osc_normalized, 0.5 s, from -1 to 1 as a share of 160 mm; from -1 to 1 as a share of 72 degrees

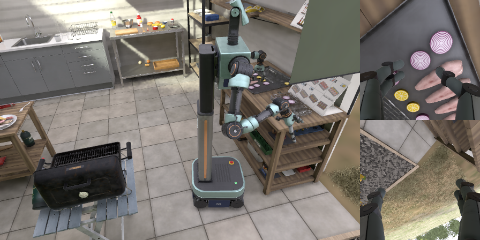R 429 -298 961, 57 0 -82, 46 83 32, 126, tips 0 -75 146, 12 74 147, -12 74 147. L 415 581 878, 0 0 -100, -97 26 0, 58, tips 0 38 145, 12 -37 146, -12 -37 146. Base. Camera -198 -1416 1870, -6 81 -58, 100 3 -6

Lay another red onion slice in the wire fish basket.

[0.000, 0.000, 0.000, 0.000, 0.000, 0.000, -1.00, 0.000, 0.000, 0.000, 0.000, 0.000, 0.000, 0.000, 0.000, 0.000, 0.006, 0.012, -0.307, 0.002, 0.004, 0.000, 0.05, 0.000, 0.000, 0.000, 0.000, 0.000, 0.000, 0.000, 0.000, 0.000, 0.000, 0.000, 0.000]
